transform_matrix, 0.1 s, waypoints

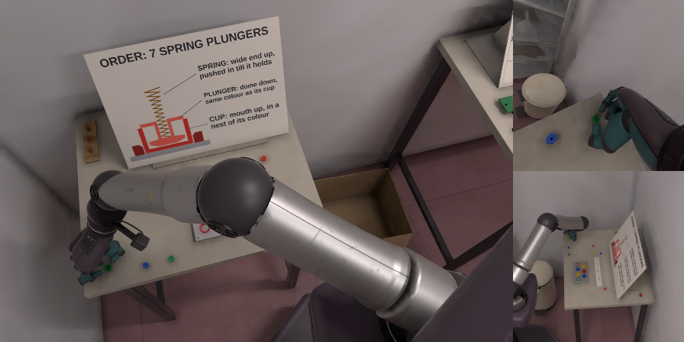R 256 599 6, 0 0 -100, -66 76 0, 14, tips 17 26 106, 17 67 108, 7 44 74, -10 40 66, -21 39 59. Base. Camera -7 271 898, 47 -3 -88, -10 -100 -2
matrix: -0.756 -0.655 0.000 0.256 -0.655 0.756 -0.002 0.599 0.001 -0.002 -1.000 0.006; gripper: 0.014; thumb: 0.017 0.026 0.106; index: 0.017 0.067 0.108; middle: 0.007 0.044 0.074; ring: -0.010 0.040 0.066; little: -0.021 0.039 0.059
base: 0.000 0.000 0.000

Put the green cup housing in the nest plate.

matrix: -0.755 -0.655 0.000 0.256 -0.655 0.755 -0.002 0.600 0.001 -0.002 -1.000 -0.002; gripper: 0.010; thumb: 0.017 0.029 0.106; index: 0.017 0.065 0.108; little: -0.021 0.039 0.058
base: 0.000 0.000 0.001
